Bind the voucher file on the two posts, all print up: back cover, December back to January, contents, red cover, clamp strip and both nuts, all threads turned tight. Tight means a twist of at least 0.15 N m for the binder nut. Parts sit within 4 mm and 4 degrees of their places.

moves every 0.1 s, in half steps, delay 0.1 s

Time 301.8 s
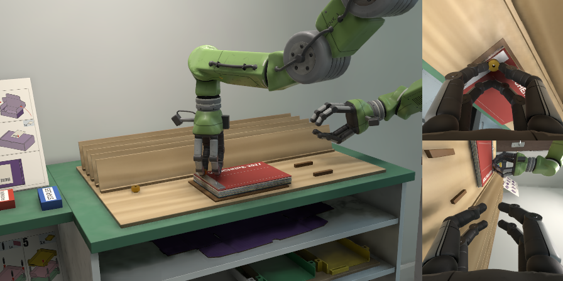C515 R566586586404521483480402491019t518483647i518517647m482517647r482482647e639533531 L491600543500600499523501597014t518516646i518486646m482494646r482504646e543528487

L494498492502548500500
L494500490502558500500
L496500492500550500500t500482492i500525488m500524486r500476486
L498498494500530500500t499484493i500523489m500522487r500478487
Lr500477487
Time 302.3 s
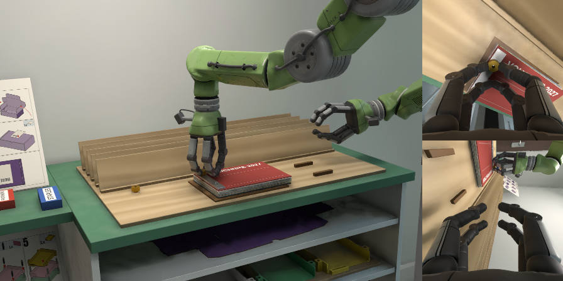C515 R565586586404521483480402491019t518483647i518517647m482517647r482482647e639533531 L490600542500600500557500582013t519516646i518486646m482494646r482504646e543527487

Lt499481492i500526487m500525485r500474485
Lt499479490i500529485m500528483r500472482
L500500498500508502500
L498500496500526502500
L496498494500542500500
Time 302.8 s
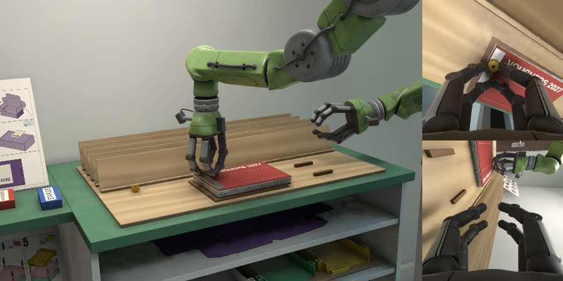C515 R565586586404521483480402491019t518483647i518517647m482517647r482482647e639533531 L490600542500600500561500580013t519516646i518486646m482495646r482504646e544527487

L496498494500548500500
L496500494500542500500
L498500496500524500500
hold
hold
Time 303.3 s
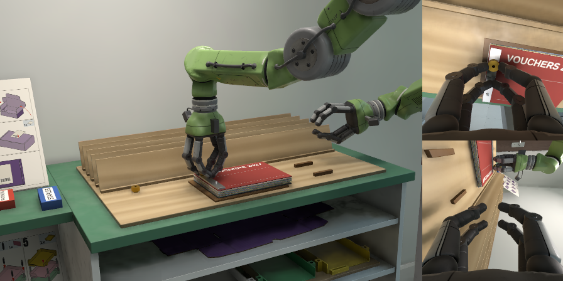C515 R565586586404521483480402492019t518483647i518517647m482517647r482482647e639533531 L489600541500600500584500555013t519516646i518486646m482495646r482504646e543526487

L498498496500522500500
L494498496500544500500t499478489i500531483m500530481r500470480
L492498496500554500500
L494498496500550500500m500530480
L496498498500532500500t499477489
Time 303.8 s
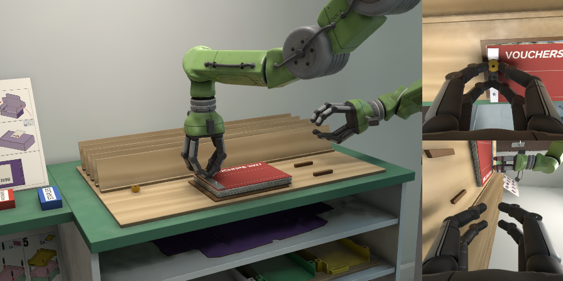C515 R565586586404521483480402491019t518483647i518517647m482517647r482482647e639533531 L488600540500600500594500533013t519515646i518487646m482495646r482504646e543525487

L500498498500514500500
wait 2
Lt498483492i501525488m500523486r500476486
Lt499494498i500509497m500509496r500491496
Lt500501500i500499500m500499500r500501500
Lt500501500i500499500m500499500r500501500
Lt500502500i500499500m500499500r500501500
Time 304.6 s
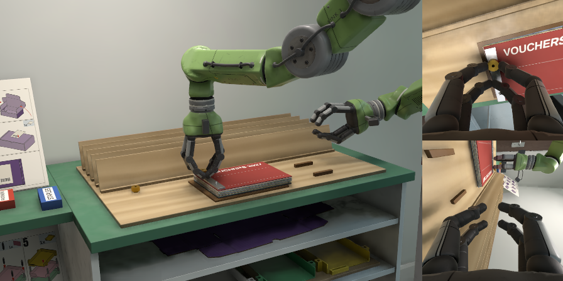C515 R565586586404521483480402491019t518483647i518517647m482517647r482482647e639533531 L487600540500600500598500519016t521517646i518484646m482493646r482506646e542525487

Lt500502500i500499500m500499500r500502500
Lt499506500i500495500m500494500r500507500
Lt499507500i500491500m500486500r500515500
Lt499505500i500493500
L500498498t499500500i500497500
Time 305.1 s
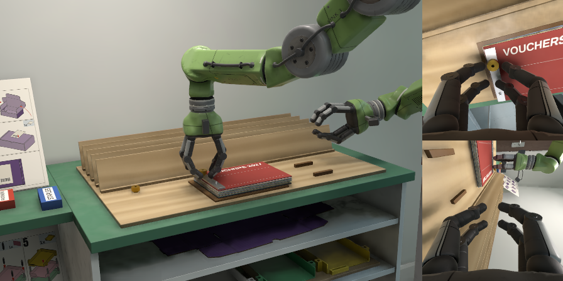C515 R565586586404521483480402491019t518483647i518517647m482517647r482482647e639533531 L488600540500600500598500519030t520524646i518478647m482484646r482516646e542525487

Li500501500m500496500
Li500501500r500502500
hold
L502496500
L502494500
L500490498
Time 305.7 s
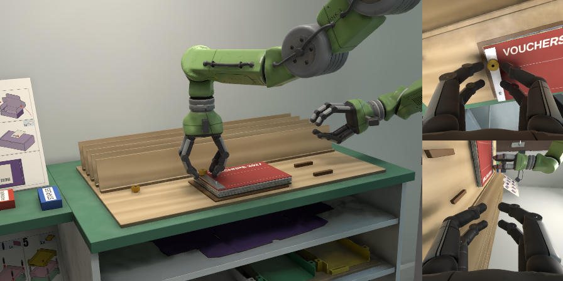C515 R565586586404521483480402491019t518483647i518517647m482517647r482482647e639533531 L487599540500600500598500519030t519523646i518477647m482478646r482523646e542525487

L500486498500496500500
L504482498500478500500
L510480500500456500500
L512478503500426500500
L514476507500404500500
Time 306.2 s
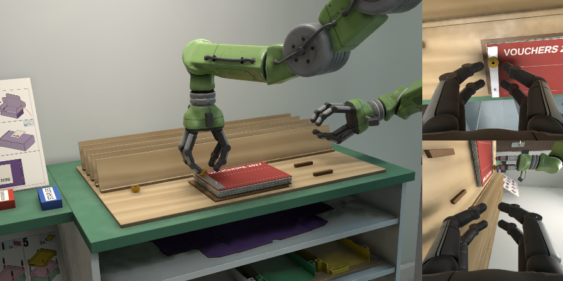C515 R565586586404521483480402491019t518483647i518517647m482517647r482482647e639533531 L488596540500600500594500534030t519523646i518477647m482478646r482523646e543524487

L514474511500392500500
L511474513500390500500
L507474514500390500500
L505474514500390500500
L501474514500390500500e491496512
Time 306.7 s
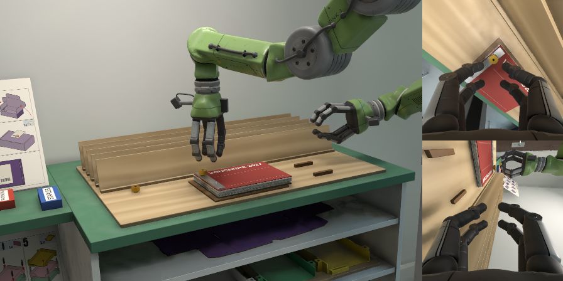C515 R565586586404521483480402491019t518483647i518517647m482517647r482482647e639533531 L491589544500600500521500598030t519523646i518477647m482478646r482523646e544526487

L497472516500390500500
L489474514500390500500
L479480511500390500500
L466488506500390500500
L454494504500390500500
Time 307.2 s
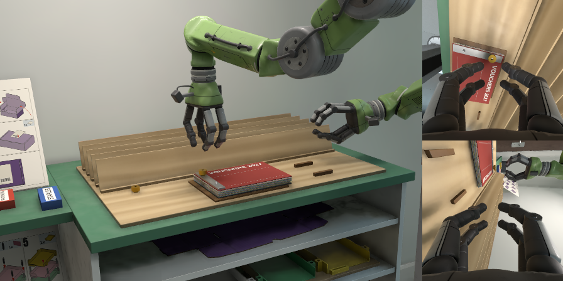C515 R566586586404521483480402491019t518483647i518517647m482517647r482482647e639533531 L489584547500600500438500579030t519523646i518477647m482478646r482523646e541526490

L448498499500390500500
L444498495500392500500
L444500491500390500500
L444498489500390500500
L445498487500390502500
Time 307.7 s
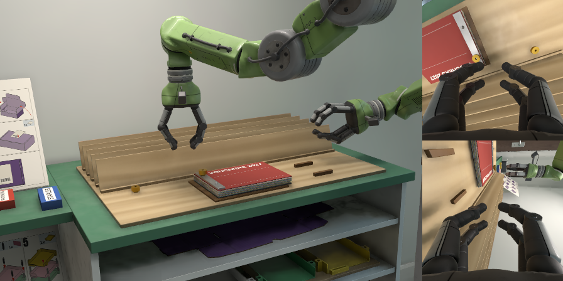C515 R565586586404521483480402491019t518483647i518517647m482517647r482482647e639533531 L475583547501600500400501493030t519523646i518477647m482478646r482523646e532527496

L445498483500390502500
L447498479500390502500
L451498478500390500500
L453498478500392500500
L457498476500390502500
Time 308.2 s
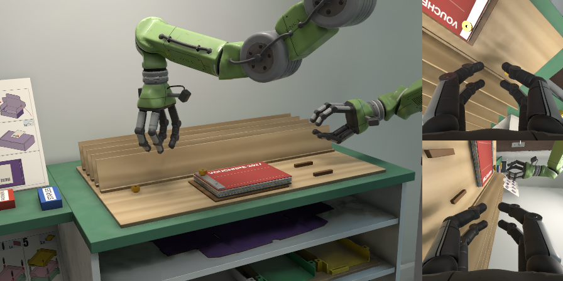C515 R565586586404521483480402491019t518483647i518517647m482517647r482482647e639533531 L460583542501600500458500409030t519523646i518477647m482478646r482523646e524528498

L459498474500390502500
L463498474500390502500
L465498476500390500500
L469498478500390500500
L473498481500390500500
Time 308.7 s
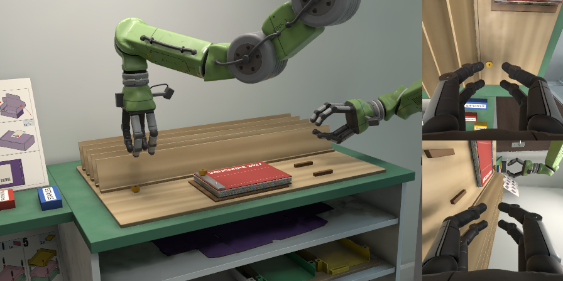C515 R565586586404521483480402491019t518483647i518517647m482517647r482482647e639533531 L450583536500600500552500415030t519523646i518477647m482478646r482523646e517528498

L479502481500394502500
L487510485500412502500
L494520492500436502500
L498522496500464500500
L500524498
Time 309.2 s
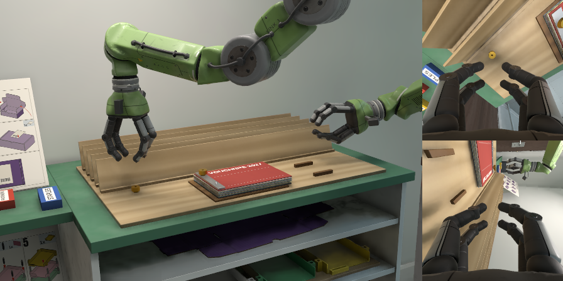C515 R565586586404521483480402491019t518483647i518517647m482517647r482482647e639533531 L445586533500600500596500474030t519523646i518477647m482478646r482523646e514529498

L502524498
L502524498
L502524498
L502522500
L504522500
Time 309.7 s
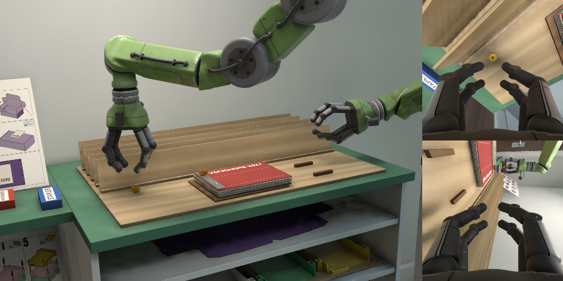C515 R565586586404521483480402491019t518483647i518517647m482517647r482482647e639533531 L445593533500600500597500476030t519523646i518477647m482478646r482523646e514530498

L502522498
L502522498
L502520498
L502514500
L502512498
